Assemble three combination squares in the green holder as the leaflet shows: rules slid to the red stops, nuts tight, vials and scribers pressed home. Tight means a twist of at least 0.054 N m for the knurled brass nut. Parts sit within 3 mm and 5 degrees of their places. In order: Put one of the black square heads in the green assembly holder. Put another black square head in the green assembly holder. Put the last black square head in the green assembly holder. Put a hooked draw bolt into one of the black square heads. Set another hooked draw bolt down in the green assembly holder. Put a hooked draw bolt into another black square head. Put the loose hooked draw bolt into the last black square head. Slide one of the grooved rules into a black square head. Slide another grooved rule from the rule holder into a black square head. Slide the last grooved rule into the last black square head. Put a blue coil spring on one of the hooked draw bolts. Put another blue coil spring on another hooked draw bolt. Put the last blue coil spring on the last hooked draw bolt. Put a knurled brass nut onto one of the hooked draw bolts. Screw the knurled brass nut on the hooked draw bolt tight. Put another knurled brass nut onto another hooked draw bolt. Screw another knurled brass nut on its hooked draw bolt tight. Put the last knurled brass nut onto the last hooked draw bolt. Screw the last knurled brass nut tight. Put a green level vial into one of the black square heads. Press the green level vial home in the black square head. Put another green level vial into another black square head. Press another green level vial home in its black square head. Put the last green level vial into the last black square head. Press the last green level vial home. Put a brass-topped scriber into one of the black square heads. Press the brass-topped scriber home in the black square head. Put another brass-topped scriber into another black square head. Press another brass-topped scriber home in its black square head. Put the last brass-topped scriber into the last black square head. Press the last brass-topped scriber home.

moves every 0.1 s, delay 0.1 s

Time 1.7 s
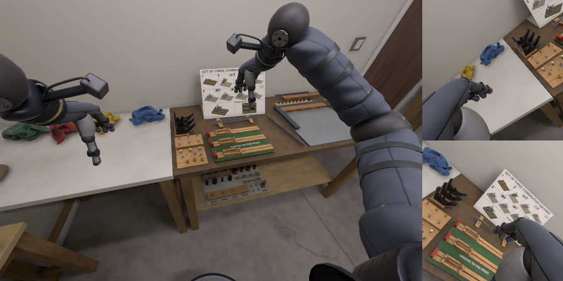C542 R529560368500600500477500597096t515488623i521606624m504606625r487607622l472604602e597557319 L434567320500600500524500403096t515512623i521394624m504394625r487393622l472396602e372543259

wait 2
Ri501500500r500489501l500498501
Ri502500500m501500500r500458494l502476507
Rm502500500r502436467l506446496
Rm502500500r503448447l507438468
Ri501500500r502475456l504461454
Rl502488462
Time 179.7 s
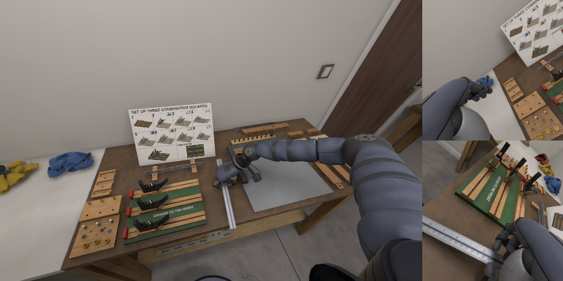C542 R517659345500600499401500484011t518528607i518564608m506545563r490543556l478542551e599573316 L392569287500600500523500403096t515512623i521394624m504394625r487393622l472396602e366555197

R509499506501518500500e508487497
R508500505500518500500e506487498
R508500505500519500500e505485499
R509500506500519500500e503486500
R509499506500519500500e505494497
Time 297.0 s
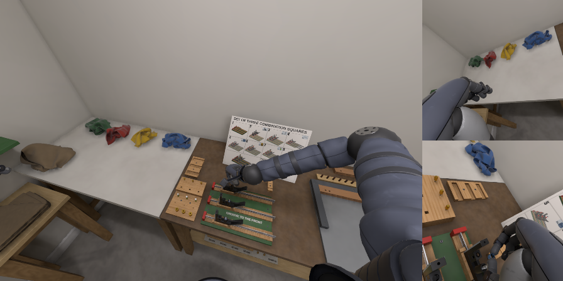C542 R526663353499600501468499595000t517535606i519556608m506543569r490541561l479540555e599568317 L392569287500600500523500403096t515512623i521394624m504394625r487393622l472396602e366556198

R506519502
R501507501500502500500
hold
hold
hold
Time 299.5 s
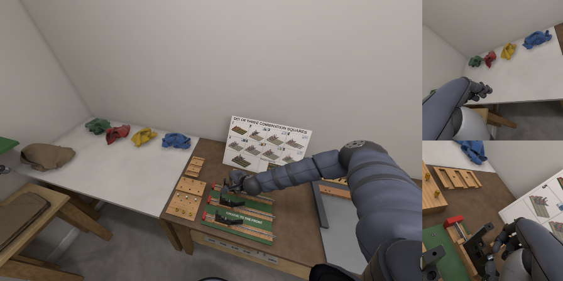C542 R529674354498600507476493597008t518530607i518562608m506543569r490541561l479540555e598577315 L392569287500600500524500403096t515512623i521394624m504394625r487393622l472396602e366556198

Ri500501500m500500504r500499503l500499504
Rr500499503l500500502
Rl500500502
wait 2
R500490500m500500501
R500480500e506487500
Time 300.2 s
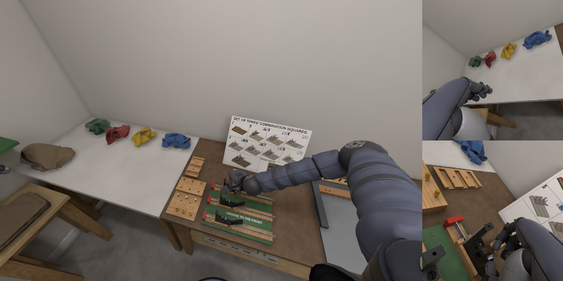C542 R529674354498600507476493597009t518530606i518564608m506543574r490540566l478539559e598577315 L392569287500600500524500403096t515512623i521394624m504394625r487393622l472396602e366556198

R500476500e507483500
R500477499e506486499
R500486500e505491499
R500495500e501497500
R500500500
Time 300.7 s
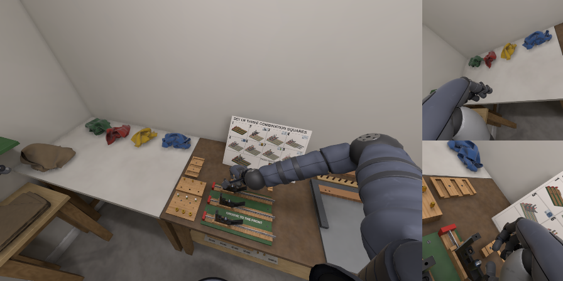C542 R529663354498600507476493597009t518530606i518564608m506543574r490540566l478539559e601571315 L392569287500600500524500403096t515512623i521394624m504394625r487393622l472396602e366556198

hold
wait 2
Rt500500501i499501502
Rt501494509i498509511
Rt501481517i497525517
Rt500469516i497534513
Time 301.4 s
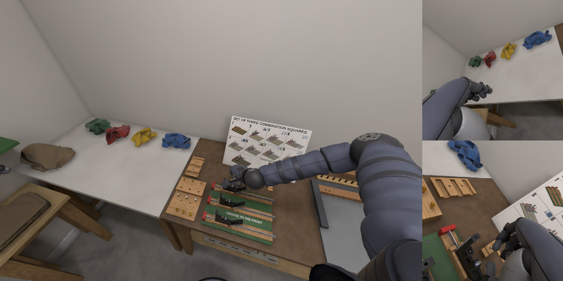C542 R529663354498600507476493597011t518529608i517566612m507543574r490540566l478539559e601571315 L392569287500600500523500403096t515512623i521394624m504394625r487393622l472396602e366556198

Rt499469509i500528505
Rt498475501
Rt497487498i501507498
hold
Ri500503499
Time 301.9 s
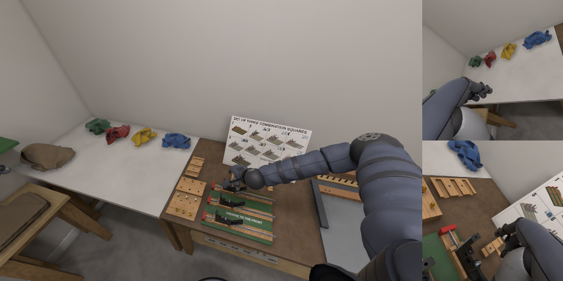C542 R529663354498600507476493597068t516490624i515603625m506543574r490540566l478539559e601571315 L392569287500600500524500403096t515512623i521394624m504394625r487393622l472396602e366556198

hold
Rt500499500
hold
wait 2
R490489494500497500500t500514502i500492502
R478479488500495500500t500518502i500488502
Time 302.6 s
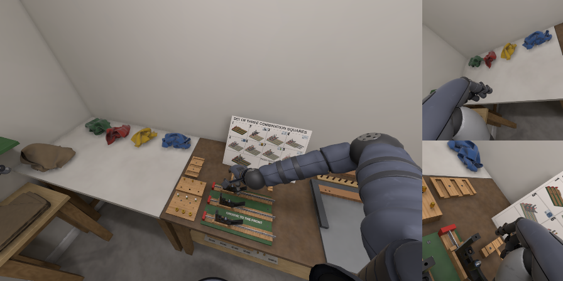C542 R529663354498600507476493597072t515487623i515606624m506543574r490540566l478539559e601571315 L392569287500600500524500403096t515512623i521394624m504394625r487393622l472396602e366556198

R467479482500494500500i500487501e487494510
R461486478500493500500t500511500i500488500e478499514
R457493476500493500500t500511500i500489500e470504516
R457498476500493500500t500513500i500488500e467508515
R457503475500493500500t500512500i500488500e464511514
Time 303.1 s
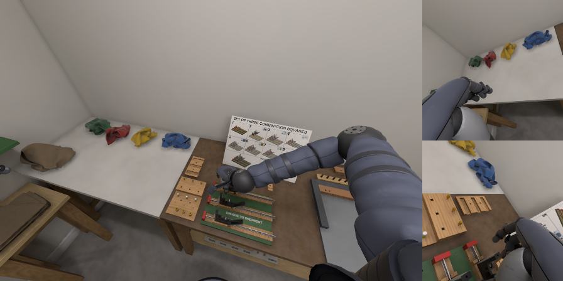C542 R511655344498600507465493593042t515509625i515587625m506543574r490540566l478539559e592569321 L392569287500600500524500403096t515512623i521394624m504394625r487393622l472396602e366556198

R458507475500493500500t500509500i500488500e462514512
R459512476500493500500t500508500i500488500e462516509
R460518478500492500500t500509500i500489500e462520505
R465527480500492500500t500503500i500494500e465523501
R472534484500493500500t500505500i500496500e470526497
